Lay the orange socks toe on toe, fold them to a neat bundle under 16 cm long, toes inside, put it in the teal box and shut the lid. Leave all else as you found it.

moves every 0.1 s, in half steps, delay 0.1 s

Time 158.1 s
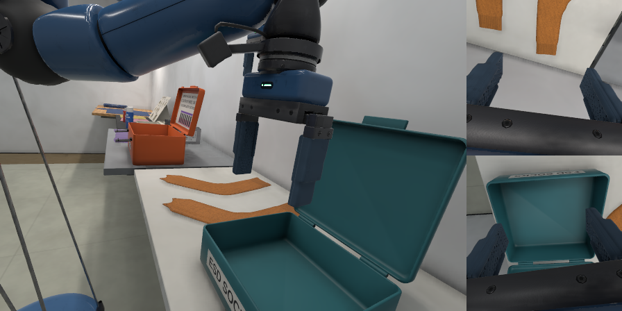C513 R515527316500600500444500583094e440493325 L518480431500600500444500583094e442445424

hold
R500498510498510496500 L489512494
R498498526496528492500 L476534485498498499500
R496498542499544492500 L460558477497496498500
R497496553506558495500 L449574471498496496500
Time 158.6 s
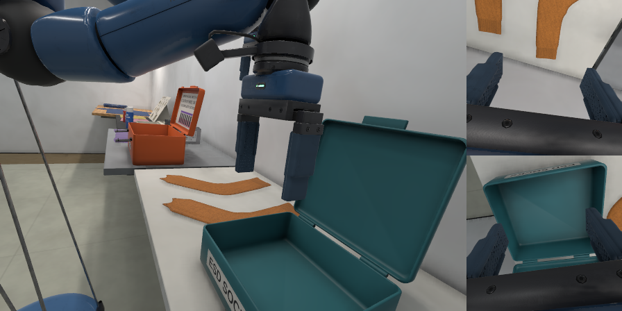C513 R515527320504600498457503590094e438493325 L515486429501600499443501582094e440450423

R499496562511566496500 L441584468498496496500
R500496563514568495500 L437584465495496496500
R499496562512570497500 L431578463495496496500
R499496562510570497500 L423570462497496498500
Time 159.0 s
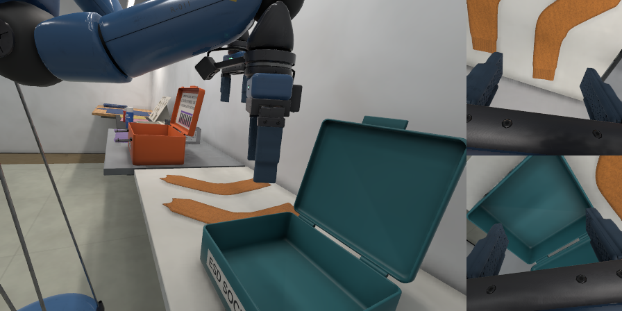C513 R515526333507600503506496600094e435493327 L501504421504600497440505580094e425468419

R497496563508568496500 L413562462497496498500
R496496562507568498500 L405550460495496496500
R497496558507568500500 L398540463497496498500
R498496556507564500500 L395530463497496498500
